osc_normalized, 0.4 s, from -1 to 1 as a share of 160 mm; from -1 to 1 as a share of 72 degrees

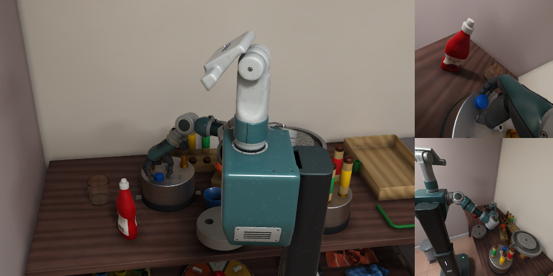R 320 -518 954, -1 0 -100, 99 13 -1, 42, tips 15 18 124, 24 75 125, 6 75 126, -10 40 66, -22 40 59. Base. Camera 127 1001 2010, 1 -86 -51, -100 -2 1

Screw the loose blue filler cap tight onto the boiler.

[0.006, 0.010, -0.004, 0.003, 0.001, 0.600, 0.14, 0.000, 0.000, 0.000, 0.000, -0.007, 0.000, 0.000, -0.007, 0.000, 0.000, 0.000, 0.000, 0.000, 0.000, 0.000, 0.000, 0.000, 0.000]
